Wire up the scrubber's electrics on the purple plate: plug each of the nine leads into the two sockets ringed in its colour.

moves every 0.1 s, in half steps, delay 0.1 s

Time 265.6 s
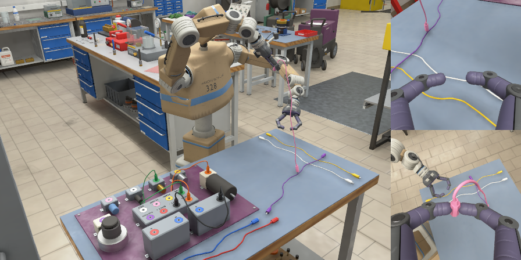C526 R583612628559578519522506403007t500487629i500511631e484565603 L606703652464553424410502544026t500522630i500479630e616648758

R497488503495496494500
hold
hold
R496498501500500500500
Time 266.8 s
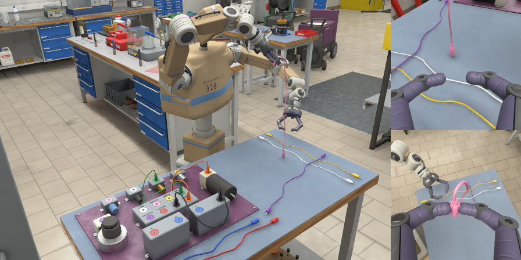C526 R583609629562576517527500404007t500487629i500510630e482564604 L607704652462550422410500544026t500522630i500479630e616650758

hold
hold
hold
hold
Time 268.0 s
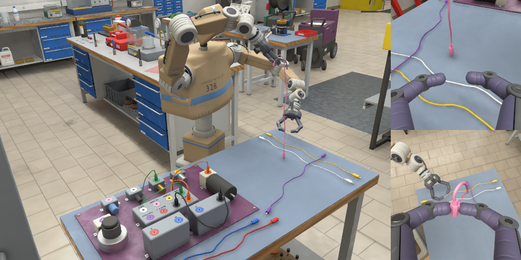C526 R583609629562576517527500404007t500487629i500510630e482564604 L606705649462550422410500544026t500522630i500479630e616651755

L472536431497498495500
L472538433498498493500
L471538435498500493500
L471536435497500495500
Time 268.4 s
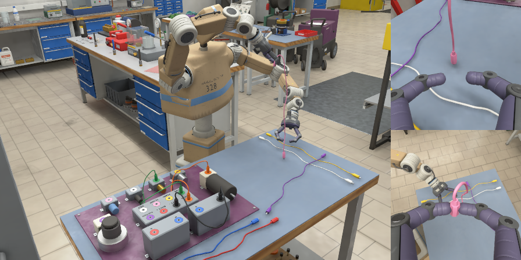C526 R583609629562576517527500404007t500487629i500510630e482564604 L602713635464550421410504543026t500522630i500479630e613656742

L475532443
L478526454
L484518468
L489510482501498498500
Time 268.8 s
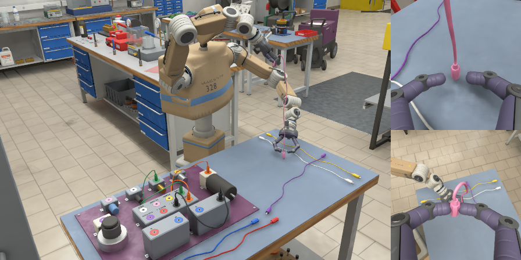C526 R583609629562576517527500404007t500487629i500510630e482564604 L597720623465550421410506544026t500522630i500479630e607661729

L496502493
hold
L499496502
hold
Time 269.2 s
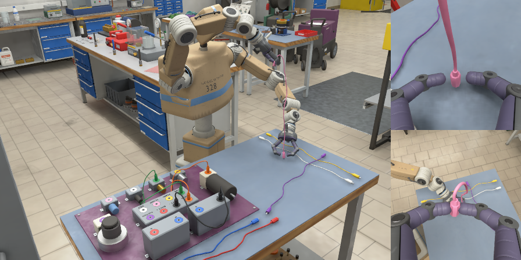C526 R583609629562576517527500404007t500487629i500510630e482564604 L596722621466550421410507543026t500522630i500479630e605661726

Lt500496500i500505501
hold
Lt500496500i500505500
Lt500497500i500506500
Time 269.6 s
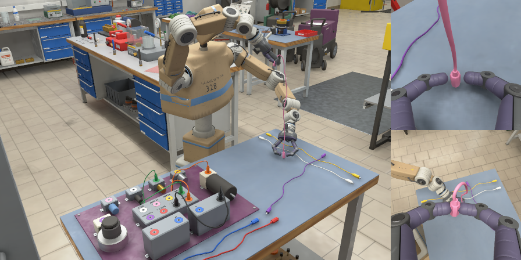C526 R583609629562576517527500404007t500487629i500510630e482564604 L596722621466550421410507543019t500518630i500482631e605661726

Lt500497500i500506500
Lt500497500i500505500
Lt500497500i500506500
Lt500497497i500508495
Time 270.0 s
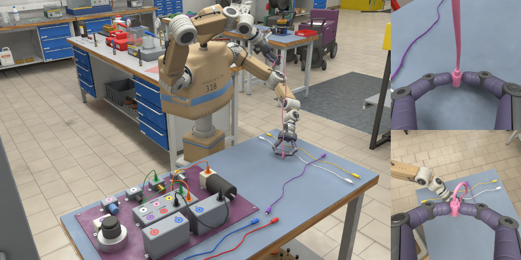C526 R583609629562576517527500404007t500487629i500510630e482564604 L596722621466550421410507543011t500515631i500487631e605661726

Lt500487490i500521484
Lt500479483i500531471
R498498501 L498494501t500478483i500532471
R492506493499504502500 L498482499t500478484i500533471
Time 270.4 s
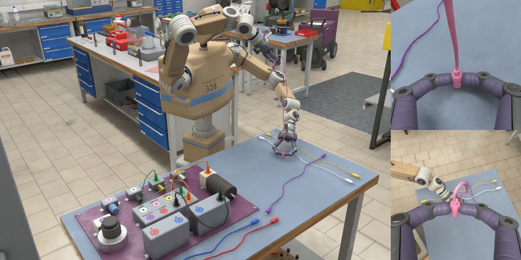C526 R583609629562576517527500404007t500487629i500510630e482564604 L596722621466550421410507543007t500513628i500490629e605661726

R483516480499508504500 L502466501499498502500
R471534462500516506500 L508442500497496503500e519474512
R461552447500522508500e486514469 L516422501495494503500i500533470
R460568438497526512500e491518466 L529412500494488500500
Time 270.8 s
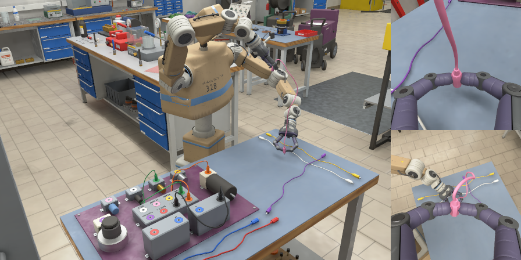C526 R579614623561578513519501402007t500487629i500510630e480564602 L597714620467549419409506541007t500513629i500490630e608659728

R463582435495528511500e498518470 L539408501494484498500
R479588444494528507500t500513492i500478483e511518478 L545410503495482496500
R493592454495526503500i500478484e525522480 L549408504495482494500
R508594465496524499500t500510495i500481487e541526483 L546406505496482493500
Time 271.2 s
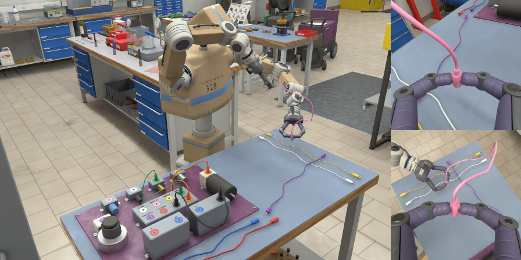C526 R573632610557582499500498400007t500487629i500510630e479568596 L606696620477546414405509530007t500513629i500490630e613652735

R519592477495520494500t500513492i500478483e552528486 L543402504496482493500
R525586486496518493500t500515490i500475480e557530490 L537408502496482493500
R525576493496514491500t500518488i500472476e557532492 L535414502496482493500
R520554495498510491500t500520486i500470472e543526494 L525436501495488494500
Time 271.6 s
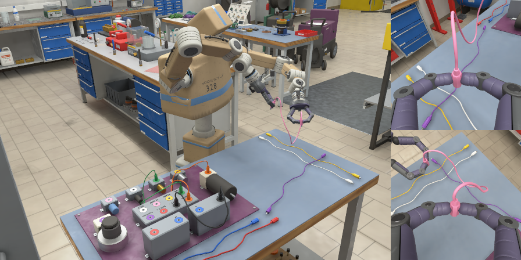C526 R578651605559580489486496401007t500487630i500510630e488573593 L615677621491545411403515517006t500513629i500490630e617643739

R509532498498506493500t500522484i500468469 L514458502497492497500
R502514499t500521484 L504480501498496499500
R499502502t500518487i500471474 L499492502
Rt500515491i500475480
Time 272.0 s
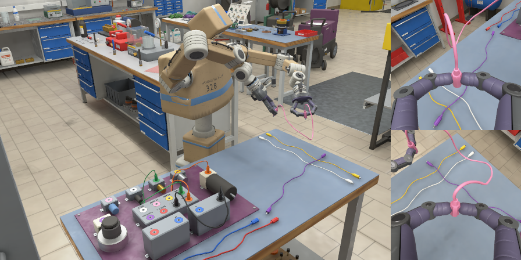C526 R580657604562577485482496402007t500487629i500511630e494577592 L618670621496543410402517512006t500513629i500490630e618639740

Rt500511493i500479484
Rt500510494i500481486
hold
hold
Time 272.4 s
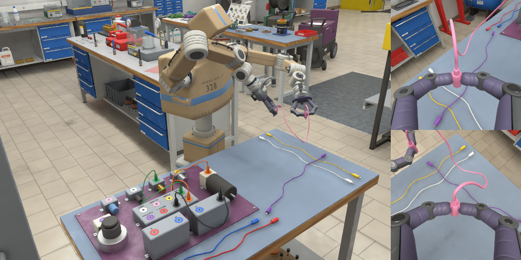C526 R580657604562577486482496402007t500487630i500510630e494577592 L618670621496543410402516512006t500513629i500490630e618639740

R500496500500502500500 L499498502
hold
hold
hold
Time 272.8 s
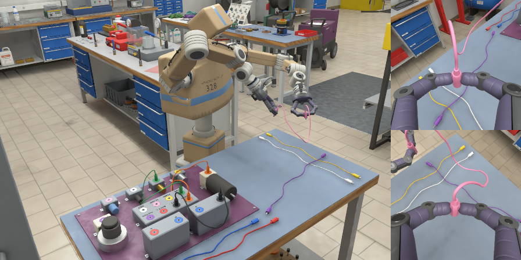C526 R581657604561577485481496402007t500487630i500510630e494577592 L619670621496543410402516512006t500513629i500490630e618640740

hold
hold
hold
hold
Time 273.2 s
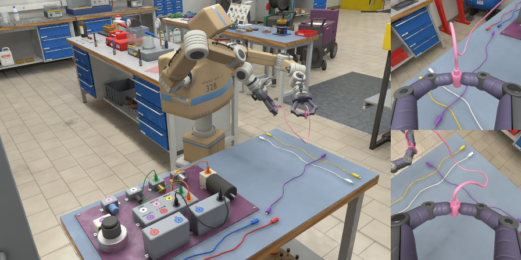C526 R581657604561577485481496402007t500487630i500510630e494577593 L619670621496543410402516512006t500513629i500490630e618640740

hold
B499497497
B497490491
B494482483
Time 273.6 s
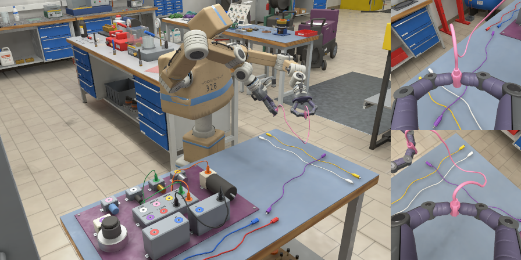C526 R580657604561578485481496402007t500487630i500510630e494577592 L618670620496543410402516512006t500513629i500490630e617640740

B491474475
Lt500478484i500533468 B488466466
B485458459
B483451453
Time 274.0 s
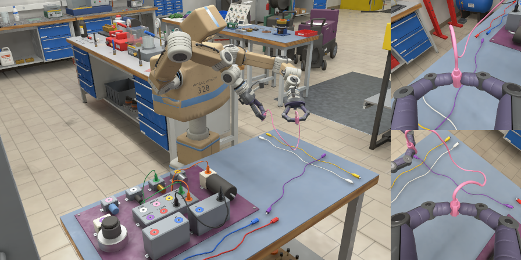C526 R562657591560578480473496404007t500487630i500510630e478577587 L601670604489543410403516520006t500513629i500490630e611639726

B481445447
B478441442
B476438439
B476437438
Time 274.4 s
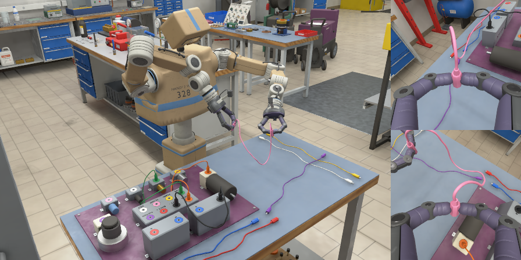C526 R525657569556578471459496409007t500487630i500510630e443577579 L565671577475543413408516535006t500513629i500490630e595639697

L497496503 B476436437
B476436437
B476436438
B477438440
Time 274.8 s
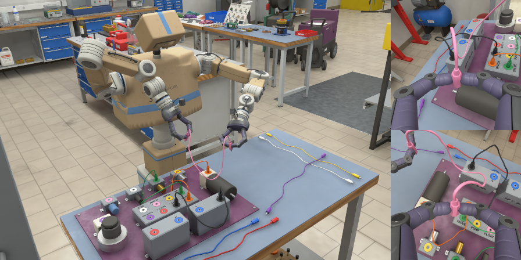C526 R477657553550577462443496418007t500487630i500510630e399577577 L518670553460543419415516551006t500513629i500490630e570640666

B479442443
B480446446
B482452453
B485458459
